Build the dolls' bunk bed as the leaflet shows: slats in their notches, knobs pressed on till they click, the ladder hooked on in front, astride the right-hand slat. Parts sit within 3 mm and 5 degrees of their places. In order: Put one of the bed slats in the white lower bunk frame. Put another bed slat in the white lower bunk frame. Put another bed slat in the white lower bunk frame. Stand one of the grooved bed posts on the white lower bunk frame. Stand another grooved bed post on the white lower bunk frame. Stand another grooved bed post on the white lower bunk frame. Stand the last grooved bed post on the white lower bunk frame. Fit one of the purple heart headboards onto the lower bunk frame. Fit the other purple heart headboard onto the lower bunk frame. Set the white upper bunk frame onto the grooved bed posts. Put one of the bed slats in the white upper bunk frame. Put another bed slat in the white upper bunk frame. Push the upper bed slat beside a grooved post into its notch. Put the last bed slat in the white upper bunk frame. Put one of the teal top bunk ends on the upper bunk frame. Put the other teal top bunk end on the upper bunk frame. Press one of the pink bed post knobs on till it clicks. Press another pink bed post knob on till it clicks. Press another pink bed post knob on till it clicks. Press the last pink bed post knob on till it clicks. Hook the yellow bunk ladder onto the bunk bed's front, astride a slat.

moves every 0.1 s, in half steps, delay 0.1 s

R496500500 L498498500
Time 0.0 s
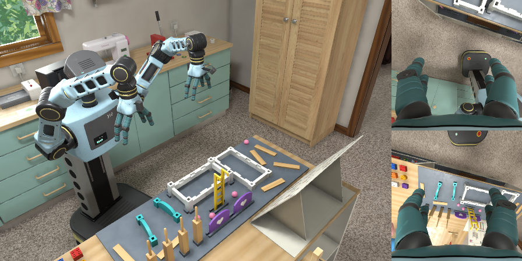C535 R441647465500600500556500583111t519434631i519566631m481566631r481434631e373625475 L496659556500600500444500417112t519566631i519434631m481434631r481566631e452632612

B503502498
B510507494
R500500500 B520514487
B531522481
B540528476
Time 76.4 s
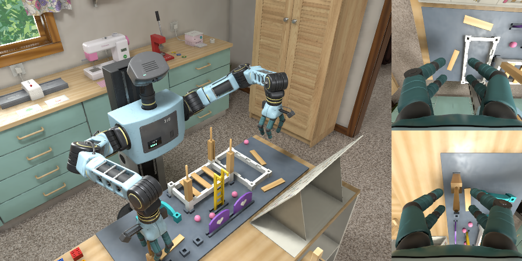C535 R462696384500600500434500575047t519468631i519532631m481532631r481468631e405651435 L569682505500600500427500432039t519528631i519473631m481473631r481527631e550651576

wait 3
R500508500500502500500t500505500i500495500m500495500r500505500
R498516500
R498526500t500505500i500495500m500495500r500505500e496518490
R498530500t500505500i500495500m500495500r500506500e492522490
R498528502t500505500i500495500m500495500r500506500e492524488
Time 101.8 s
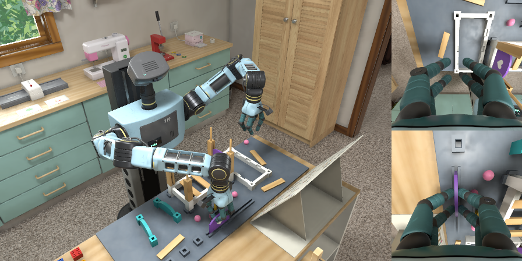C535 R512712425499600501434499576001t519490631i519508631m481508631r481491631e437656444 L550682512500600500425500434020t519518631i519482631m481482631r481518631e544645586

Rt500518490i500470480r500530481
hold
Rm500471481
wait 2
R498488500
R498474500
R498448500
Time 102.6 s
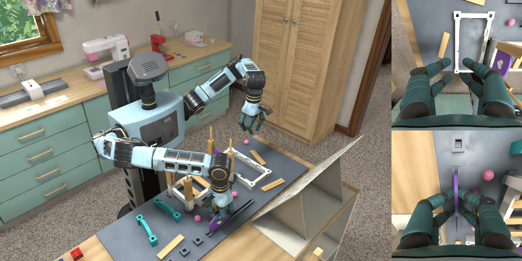C535 R512712425499600501434499576000t519491630i519507631m481507631r481492631e437656444 L550682512500600500425500434020t519518631i519482631m481482631r481518631e544645586

R494424500
R474406493502488502500
R448396487504472504500
R405392479508446510500
R369390478512420516500
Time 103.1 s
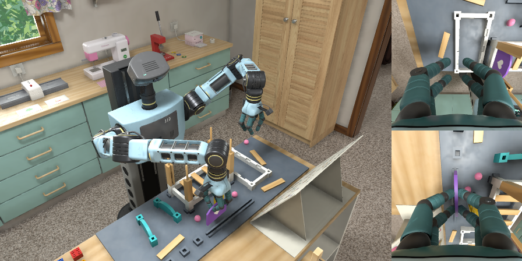C535 R508696424499600502429498570000t519491630i519507631m481507631r481492631e436652446 L550682512499600500425500434020t519518631i519482631m481482631r481518631e544645586

R352390494511398524500e420454490
R353390518511384528500e424446504
R374392555507378532500e435432526
R400396587503376532500e446418555
R431412624499378532500e460414573
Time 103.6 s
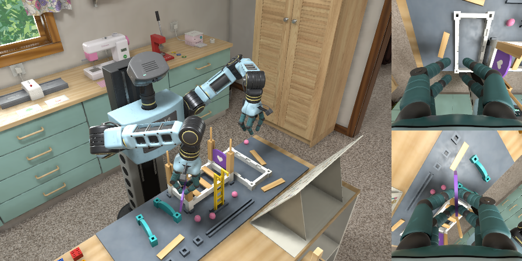C535 R481675426482598500402482507000t519491630i519507631m481507631r481492631e421642445 L550682512500600500425500434020t519518631i519482631m481482631r481518631e544645586

R456438649495384532500e474424579
R478478647493400528500e486446564
R490516628493422522500e497468544
R498536586496450514500
R499540548
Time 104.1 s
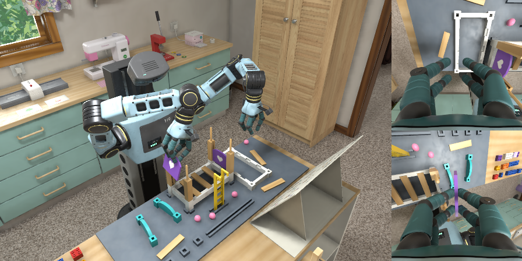C535 R475667452472593478425464445000t519491630i519507631m481507631r481492631e415628457 L550682512499600500425500434020t519518631i519482631m481482631r481518631e544645586

R497528520
hold
hold
hold
R498500502
hold
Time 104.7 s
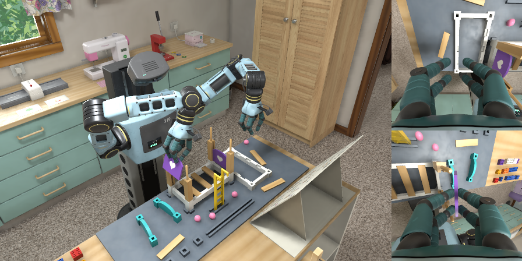C535 R475671456471593476430462439000t519491630i519507631m481507631r481492631e415628458 L550682512500600500425500434020t519518631i519482631m481482631r481518631e544645586

hold
R500500502
R504500504
R506502508
R510502510498500502500
R510502510
R510502510
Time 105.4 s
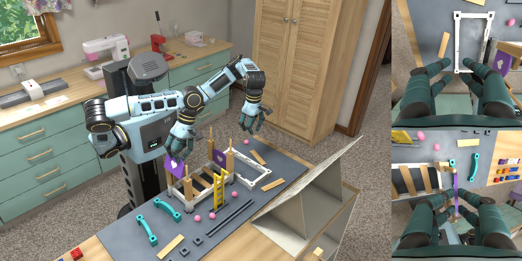C535 R476672457471592475430462440000t519491630i519507631m481507631r481492631e416628459 L550682512500600500425500434020t519518631i519482631m481482631r481518631e544645586

R510502510500500502500
R510504510500500502500
R510504510500500504500
R508506508502498504500
R508506508
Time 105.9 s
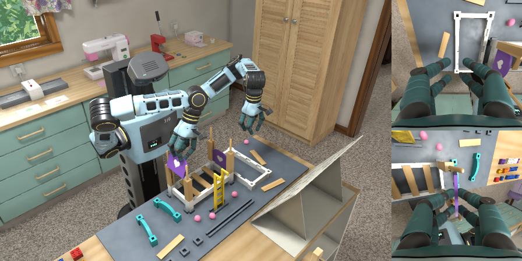C535 R479672459469592475431460440000t519491630i519507631m481507631r481492631e420628460 L550682512500600500425500434020t519518631i519482631m481482631r481518631e544645586

R506506508502496502500
R506506508502496500500
R504504506
R504504504500498498500
R504502504498500498500
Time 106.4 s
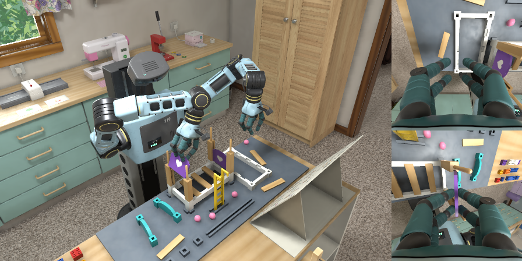C535 R480674460468592476433460438000t519491630i519507631m481507631r481492631e422629460 L550682512500600500425500434020t519518631i519482631m481482631r481518631e544645586

R502502504498502498500
R500502504498504494500
R498500500502506490500
R492498496508506486500
R488496494512504482500
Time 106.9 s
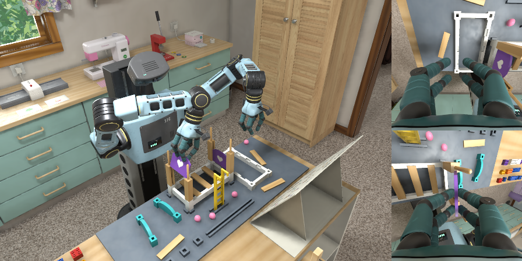C535 R481674461471593476430462439000t519491630i519507631m481507631r481492631e422628461 L550682512500600500425500434020t519518631i519482631m481482631r481518631e544645586

R484496492517502480500
R484498490517500480500e453504473
R482500490519500481500e453506473
R482500488517500480500
R484502490517500480500
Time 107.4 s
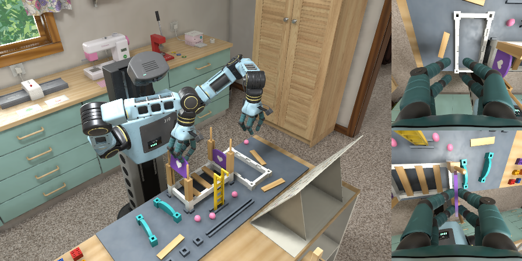C535 R479674459483598486426478437000t519491630i519507631m481507631r481492631e414629456 L550682512500600500425500434020t519518631i519482631m481482631r481518631e544645586

R484502490516500482500
R484502490514500482500
R484504490514500484500
R488504492510500486500
R492502496508500492500
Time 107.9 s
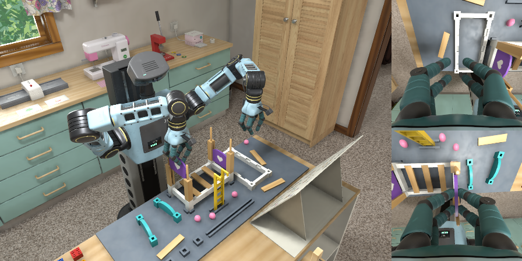C535 R476675457495600497424494435000t519491630i519507631m481507631r481492631e405632450 L550682512500600500425500434020t519518631i519482631m481482631r481518631e544645586

hold
hold
hold
R496510500
R496524500
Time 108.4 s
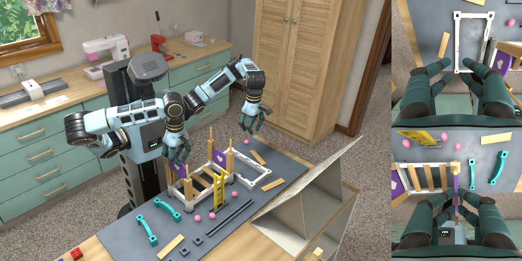C535 R476675457497600499424498435000t519491630i519507631m481507631r481492631e402633448 L550682512500600500425500434020t519518631i519482631m481482631r481518631e544645586

R496544500
R498558500
R498568500
R498572500e498514488
R498570502
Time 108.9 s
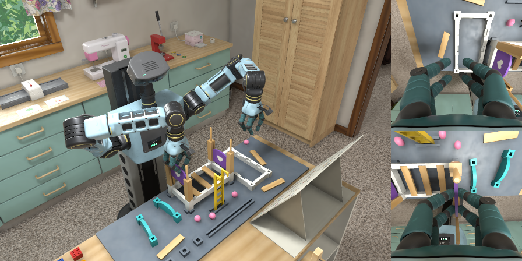C535 R476685457497600499424497435000t519491630i519507631m481507631r481492631e402636446 L550682512500600500425500434020t519518631i519482631m481482631r481518631e544645586

R498566502
R498554502
R498542502
R498526500
hold
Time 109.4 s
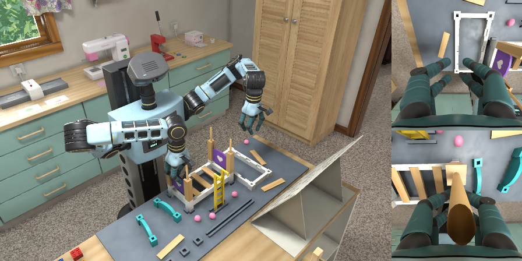C535 R476697457497600499424497435000t519491630i519507631m481507631r481492631e402638444 L550682512500600500425500434020t519518631i519482631m481482631r481518631e544645586

hold
R498500502
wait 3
Lt500501500m500499500
Lt500512503i500489503m500488503r500512503
Lt500538502i500462502m500462502r500538502
Lt500560491i500438491m500439491r500562491
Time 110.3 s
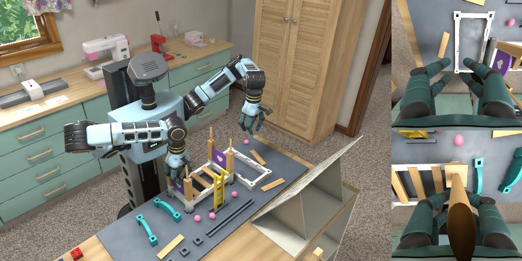C535 R476698457497600499424498435000t519491630i519507631m481507631r481492631e402639444 L550682512500600500425500434025t519521632i519480632m481480632r481520632e544645586

Lt500556483i500439481m500439481r500561481
Lt500538480i500457478m500456479r500543478
Lt500518486
Rt500517491i500470479m500470480
Lt500503497
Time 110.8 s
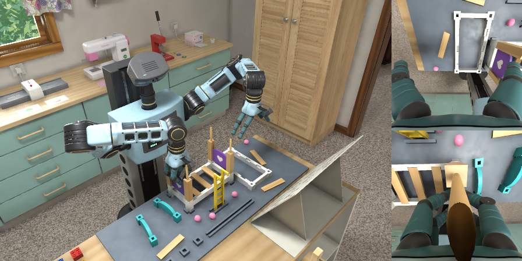C535 R476698457497600499424498435000t519491630i519507631m481507631r481492631e402639444 L550682512500600500425500434112t519592615i519409616m481409616r481591616e544645586

Rt500513494i500477486m500477486r500523487 L496500500t500494504i500507505m500506504r500493505
R498498500t500504498i500492496m500492496r500508496 L486500496t500487508i500513508m500513508r500487508
Rt500499500i500501500m500501500r500499500 L470500491t500487508i500513508r500487508
Rt500497500i500503500m500503500r500497500 L444498482t500488507i500512507m500511506r500488507
R498494500t500495500i500505500m500505500r500495500 L427500476t500495503i500504502m500510506r500497502e487474480
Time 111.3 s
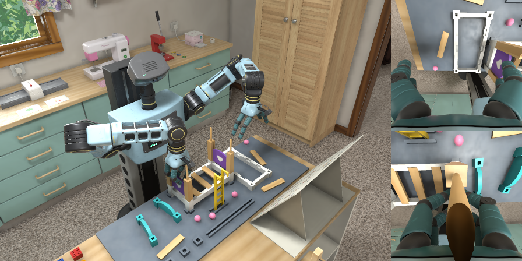C535 R476697457497600499424497435002t519490630i519508631m481509631r481490631e402639444 L549682511500600500425500434112t519581622i519418622m481416620r481581622e544644585

R498480502t500492501i500510500m500509500r500492500 L425508476t500496503i500505503m500504503r500495503e487476480
R498456500t500495501i500508500 L439524480m500505503e498494482
R496418498i500505500m500505500r500496500 L462562489t500498501i500504502m500504502r500495503e518522489
R492386492 L482602496t500491504i500514506m500515506r500485506e528538497
R477380473 L494634500t500497501i500502501m500503501r500497501
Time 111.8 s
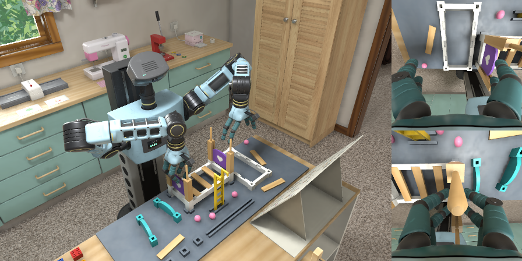C535 R476692456498600499424498435019t519483631i519518631m481518631r481482631e402637445 L537685507500600500425501434112t519574626i519426626m481425626r481574626e543642582

R457394451 L496646502498500500500t500493503i500508504m500509504r500492504
R432428422500500498500t500499500 L496628502t500505498i500494498m500494498r500507497
R417462400e430526484 L496596500t500505498
R407488387500500498500e423538480 L496556500
R407504385500500498500e427544480 Lr500503499
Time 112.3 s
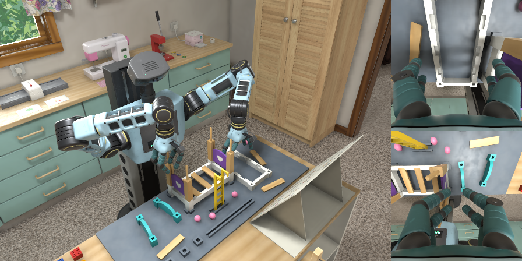C535 R468673446499600500424499435020t519482631i519518631m481518631r481482631e394637445 L536711507500600500425500434112t519572628i519429628m481429628r481571628e549650582

R419524402 L498508502
R436544424
R459550453
R479546475
R490528492
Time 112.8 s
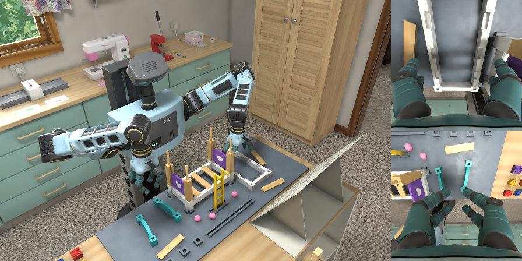C535 R453678428500600500424500435020t519482631i519518631m481518631r481482631e381646441 L536714507500600500425500434112t519573627i519427627m481427627r481574627e549652582

hold
R498506502
hold
hold
hold
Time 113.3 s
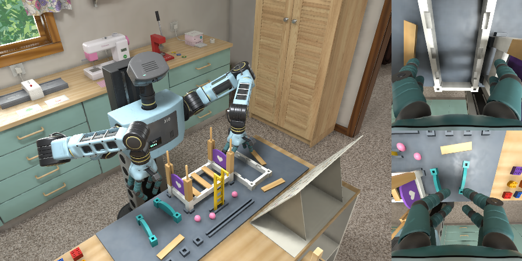C535 R452682427500600500424500435020t519482631i519518631m481518631r481482631e380648440 L536714507500600500425500434112t519573627i519427627m481427627r481574627e549652582

hold
hold
R500498502 L500500502
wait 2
L500514502
L500530502e510518494
L500546502502500500500e514524490
L500552502
L498548502
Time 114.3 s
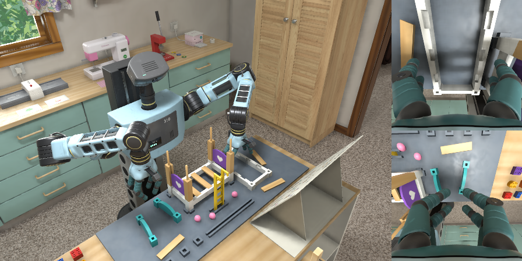C535 R452682427500600500424500435020t519482631i519518631m481518631r481482631e380648440 L536718507500600500425500434112t519573627i519427627m481427627r481574627e551654581

L498540502
L498524502
hold
hold
hold
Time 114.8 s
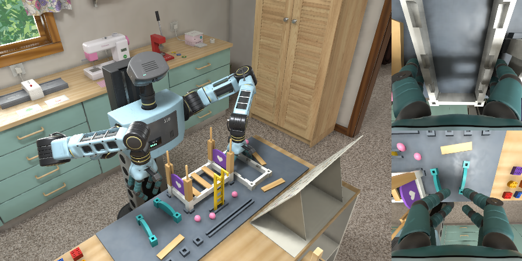C535 R452682427500600500424500435020t519482631i519518631m481518631r481482631e380648440 L536725507500600501425501434112t519573627i519427627m481427627r481574627e552656580

hold
Lt500495503i500506503m500505503r500494503
hold
Lt500501500m500505503r500499501
Lt500496502i500507503m500507503r500493503
Lt500486505i500520506m500520506r500478507
Lt500476506i500534507m500534507r500464508
Lt500475506i500537507m500537507r500461507
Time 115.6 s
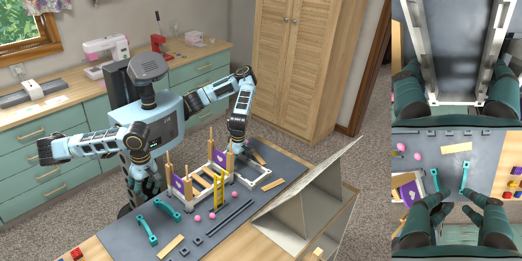C535 R452682427500600500424500435020t519482631i519518631m481518631r481482631e380648440 L536725507500600501425500434112t519571629i519430629m481430629r481571629e552656580

Li500537507
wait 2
L500484502
L500460502
L500416502
L500376502e482464511
L498344502e476454507
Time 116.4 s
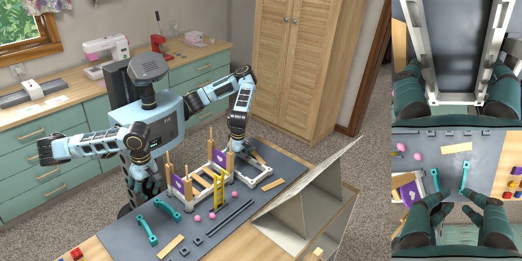C535 R452682426500600500424500435020t519482631i519518631m481518631r481482631e380648440 L536720507500600501425500434112t519569629i519431629m481431629r481569629e551655581

L498326500500500500500e470446499
L498316500e466444491
L498314500e464442483
L494316500500498500500e461440473
L486324496500492500500e455438463
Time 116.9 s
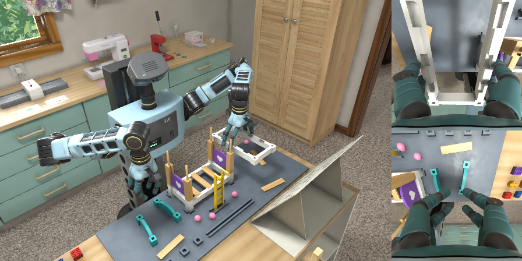C535 R452682427500600500424500435020t519482631i519518631m481518631r481482631e380648440 L537687507500600500425500434112t519569629i519431629m481431629r481569629e546646581

L469352481500472500500e449436451
L445386460500450500500e444436440
L420432440502422500500e436438430
L400468423500402500500e430442426
L388494413500390498500e424450424
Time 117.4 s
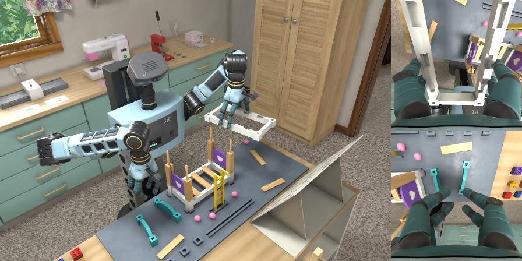C535 R452682427500600500424499435020t519482631i519518631m481518631r481482631e380648440 L530660502500600500442500419112t519569629i519431629m481431629r481569629e536633572

L384508409498386498500e420456422
L384518409498384500500e414464420
L384522409498384500500e410472417
L388524413498388500500e418486416
L396524419498396500500e428498418
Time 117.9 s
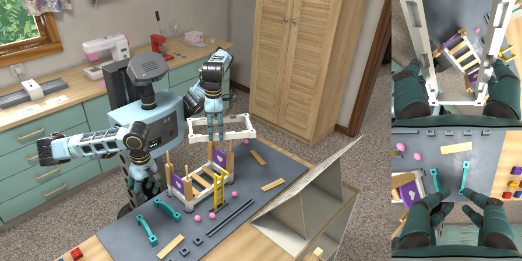C535 R452682426500600500424500435020t519482631i519518631m481518631r481482631e380648440 L508661484500600501515501401112t519569629i519431629m481431629r481569629e520624557

L418524438498418502500
L443522456498444502500
R502498504 L469518477498468502500
L486512492
L494506498
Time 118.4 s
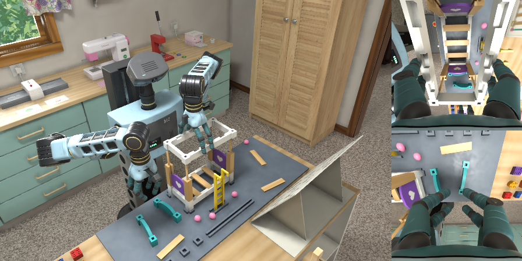C535 R452682426500600500424500435020t519482631i519518631m481518631r481482631e380648440 L492666471500600501564501423112t519569629i519431629m481431629r481569629e509624545

hold
L500500502
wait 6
L500498504
hold
hold
L500500506
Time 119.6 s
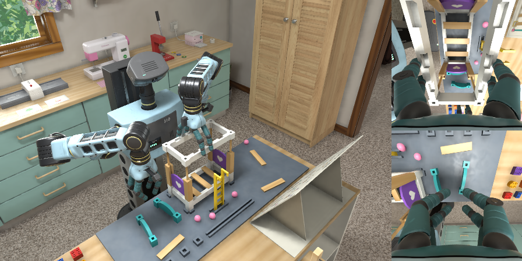C535 R452682426500600500424500435020t519482631i519518631m481518631r481482631e380648440 L492667471500600500566500425112t519569629i519431629m481431629r481569629e509624545

L502504506
L502508506
L502510504
L500512504
L500512504
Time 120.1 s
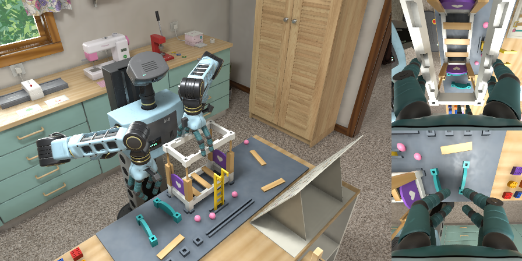C535 R452682426500600500424500435020t519482631i519518631m481518631r481482631e380648440 L492668471500600500566500425112t519569629i519431629m481431629r481569629e509624545

L500514504
L500512504
L500514502
L500514504
L500514504
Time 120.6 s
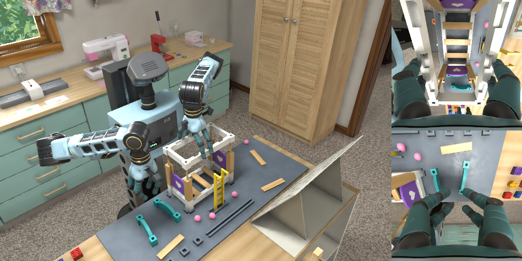C535 R452682426500600500424500435020t519482631i519518631m481518631r481482631e380648440 L492671471500600500566500425112t519569629i519431629m481431629r481569629e510624545

L500514504
L500514502
L500514502
L500514502
L502514504
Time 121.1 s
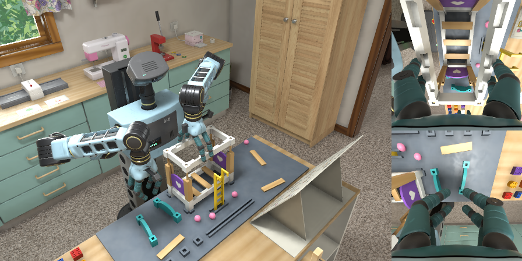C535 R452682426500600500424500435020t519482631i519518631m481518631r481482631e380648440 L492674471500600500566500425112t519569629i519431629m481431629r481569629e511625545

L502514504
L500514504
L500514502
L500514502e512508494
L500514502e514508494
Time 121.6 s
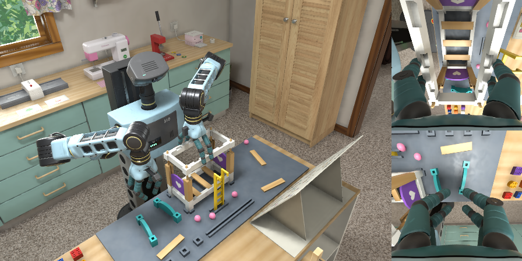C535 R452682426500600500424500435020t519482631i519518631m481518631r481482631e380648440 L492677471500600500566500425112t519569629i519431629m481431629r481569629e512625545

L500514504e516508494
L500512504
L500512504
L500514504
L500514502
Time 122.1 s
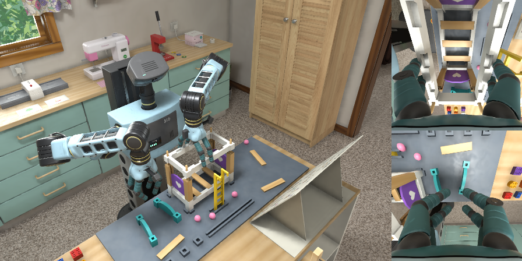C535 R452682426500600500424500435020t519482631i519518631m481518631r481482631e380648440 L492680471500600500566500425112t519569629i519431629m481431629r481569629e514626545

L500514502
L500514502
L500514504
L500512504t500476506i500538507m500535507r500464507
L500510504
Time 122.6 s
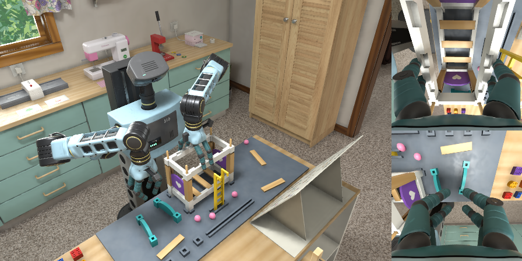C535 R452682426500600500424500435020t519482631i519518631m481518631r481482631e380648440 L492684471500600500566501425112t519569629i519431629m481431629r481569629e515627544

L500506502
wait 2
Lt500477506i500536507m500533507r500466507
Lt500489504i500517505m500516505r500484505
Lt500501500i500499500m500499500r500501500
Lt500502500i500498499m500498499r500502499
L500494504t500504499i500496498m500496498r500504498
L500470504t500511493i500490493m500490493r500510493
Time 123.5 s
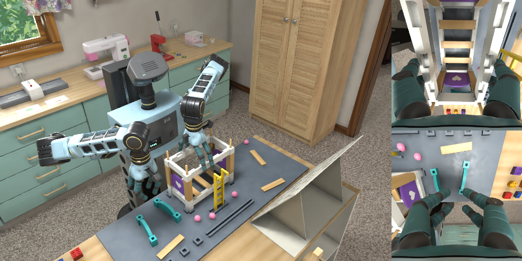C535 R452682426500600500424500435020t519482631i519518631m481518631r481482631e380648440 L492685471500600500566500425112t519572628i519428628m481428628r481572628e515627544

L500448504i500490493r500511492
L500450502t500504496i500496497m500497497r500505496
L500468502t500499500i500501500m500501500r500499500
Lr500497502
Lt500498501i500502501
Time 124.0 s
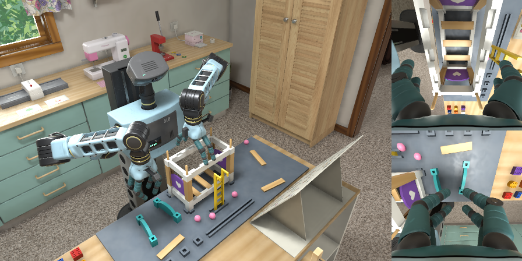C535 R452682426500600500424500435020t519482631i519518631m481518631r481482631e380648440 L492678471500600500566500425112t519580622i519421623m481421623r481580622e514626545

Lt500499501
hold
L510494504t500489507i500510507m500511507r500490507
L526482505500502500500t500488507r500489507
L558464506500504500500t500488506i500511506m500511506r500488506
L594442507498508500500t500489502i500513503m500511503r500487503
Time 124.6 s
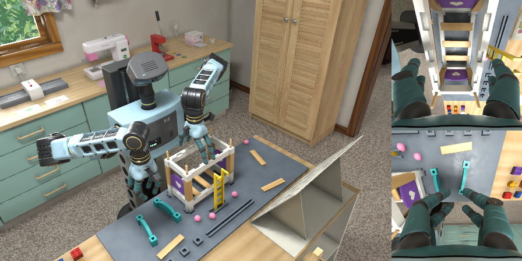C535 R452682426500600500424500435020t519482631i519518631m481518631r481482631e380648440 L494676471500600500565501424112t519569629i519429629m481430629r481570629e514626545

L628436510498510500500t500488501i500512502m500510502r500489502
L650442512500512500500t500488500i500513501m500514501r500487501
L662460512500512498500t500488500i500512500m500512500r500488500e542524501
L666480513500512498500t500488500i500511500m500511500r500489500e540528497
L668502513500512498500t500488500i500511500m500511500r500489500e542532493
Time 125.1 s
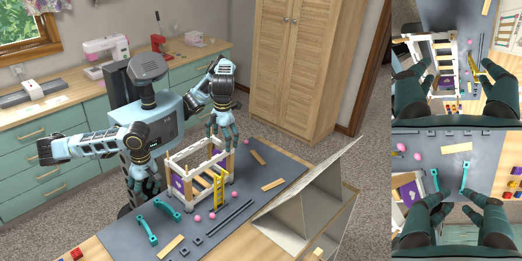C535 R452682426500600500424500435020t519482631i519518631m481518631r481482631e380648440 L520666472499600500560501420086t519550631i519448631m481448631r481552631e522629547

L668526513500512498500t500488500i500511500m500512500r500489500
L670556513500512496500t500490500i500511500m500511500r500489500
L670586513500512496500t500495500i500511500m500511500r500489500
L660610512500512496500t500497500i500505500m500505500r500496500
L642622510500510498500i500504500m500505500r500496500
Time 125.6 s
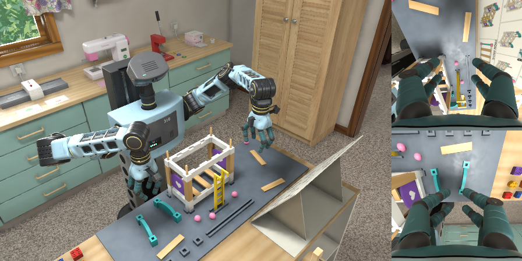C535 R452682426500600500424500435020t519482631i519518631m481518631r481482631e380648440 L553674474499600500553501415056t519535631i519463631m481463631r481536631e532637546

L608628509500508498500t500495499i500506499m500506499r500494499
L570628506t500499500i500501500m500501500r500499500e546558507
L536626505i500501500m500501500r500499500e546554515
L516622504m500499500e543554519
L504606502
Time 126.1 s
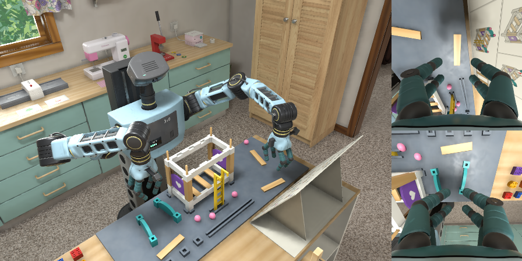C535 R452682427500600500424500435020t519482631i519518631m481518631r481482631e380648440 L570699475499600501549501413050t519533631i519467631m481467631r481533631e542649546

L500582502
L498554502
hold
hold
hold
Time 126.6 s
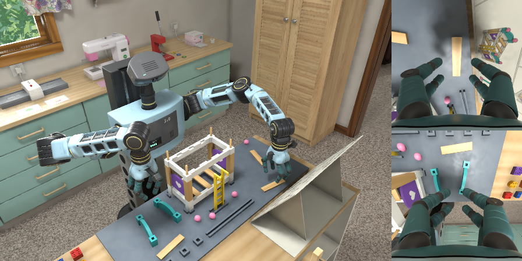C535 R452682427500600500424500435020t519482631i519518631m481518631r481482631e380648440 L571713475500600500549500413050t519533631i519467631m481466631r481533631e547655548

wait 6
L500498500
hold
hold
hold
L498516502t500495500i500505500m500505500r500495500
L498534502
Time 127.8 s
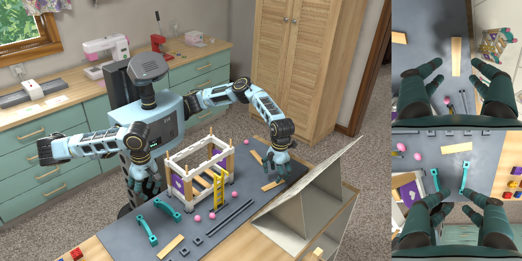C535 R452682427500600500424500435020t519482631i519518631m481518631r481482631e380648440 L571713475500600500549500413050t519533631i519467631m481467631r481533631e547656548

L498554502t500495500i500505500m500505500r500495500
L498562502t500495500i500505500m500505500r500495500
L498558502t500495500i500505500m500505500r500495500
L498546504t500495500i500505500m500505500r500494500
L498530504t500495500i500505500m500505500r500494500
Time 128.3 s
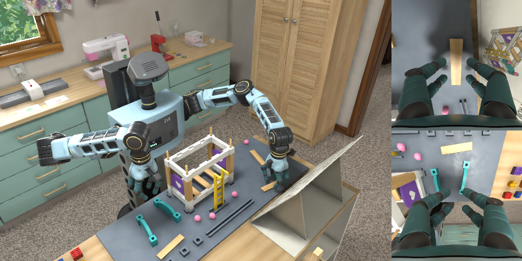C535 R452682427500600500424500435020t519482631i519518631m481518631r481482631e380648440 L571723475500600500549500413034t519524631i519474631m481474631r481526631e548659548

Lt500495500i500505500m500505500r500494500
Lt500495500i500505500m500505500r500494500
Lt500495500i500505500m500505500r500494500
Lt500495500i500505500m500505500r500494500
Lt500499500i500501500m500501500r500499500
